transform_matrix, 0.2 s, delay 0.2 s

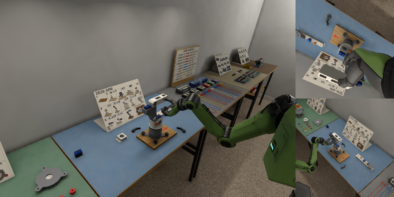R 598 -365 293, 87 -49 -2, 1 7 -100, 51, tips 15 14 124, 23 80 126, 6 80 125, -10 40 66. Base. Camera 389 576 826, 28 -84 -46, -93 -35 6
matrix: -0.488 0.011 0.873 0.598 -0.870 0.069 -0.488 -0.365 -0.065 -0.998 -0.024 0.293; gripper: 0.051; thumb: 0.015 0.014 0.124; index: 0.023 0.080 0.126; middle: 0.006 0.080 0.125; ring: -0.010 0.040 0.066
base: 0.000 0.000 0.000

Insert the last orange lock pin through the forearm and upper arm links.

matrix: -0.725 0.215 0.654 0.578 -0.569 0.348 -0.745 -0.392 -0.388 -0.913 -0.130 0.278; thumb: 0.015 0.013 0.124; ring: -0.010 0.040 0.065
